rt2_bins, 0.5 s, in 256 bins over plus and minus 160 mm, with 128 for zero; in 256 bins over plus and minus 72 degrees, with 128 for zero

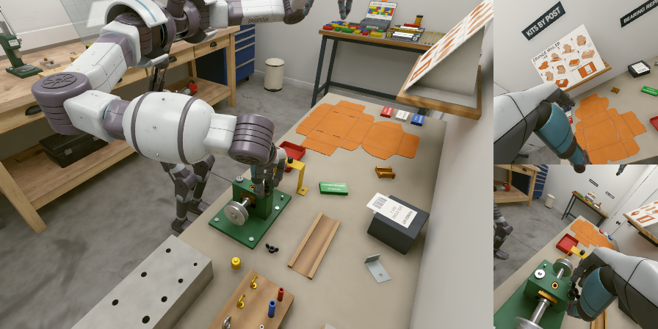R 695 -479 136, 0 0 -100, 16 99 0, 40, tips 21 28 153, 34 88 155, 9 88 155. L 659 164 462, 0 0 -100, -100 0 0, 119, tips 22 14 152, 30 -130 154, 6 -130 154. Base. Camera 875 -1007 656, -32 71 -63, 91 42 0

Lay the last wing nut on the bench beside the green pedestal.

0 128 129 127 128 128 95 169 128 128 128 128 128 128 128 128 128 128 128 128 128 128 128 0 128 128 128 128 128 128 128 128 128 128 128 128
